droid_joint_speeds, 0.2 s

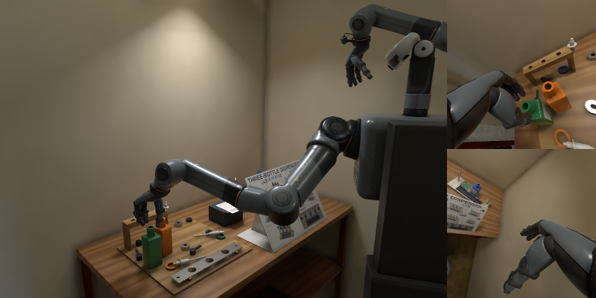R joints 143 30 -81 62 -69 105 -149, 387 116 641, -7 -39 -92, 89 39 -23, 96, tips 17 -13 122, 29 106 123, 6 107 125, -18 107 121. L joints -47 26 78 90 48 -68 6, -109 791 174, 0 -2 -100, -16 -99 2, 39, tips 17 -19 124, 26 -75 125, 6 -74 124, -13 -40 67. Torso joints 740. Base. Camera -967 267 653, 93 29 -23, 29 -96 -1

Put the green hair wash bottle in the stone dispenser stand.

[0.00, 0.01, 0.00, 0.01, 0.00, 0.00, 0.00, 0.00, 0.000, 0.000, 0.000, 0.000, 0.000, 0.000, 0.000, 0.000, 0.000, 0.000, 0.000, 0.000, 0.08, -0.06, -0.09, -0.09, -0.07, 0.15, -0.05, 0.60, 0.000, 0.000, 0.000, 0.000, 0.000, 0.000, 0.000, 0.000, 0.000, 0.000, 0.000, 0.000, 0.000, 0.000, 0.000, 0.00]
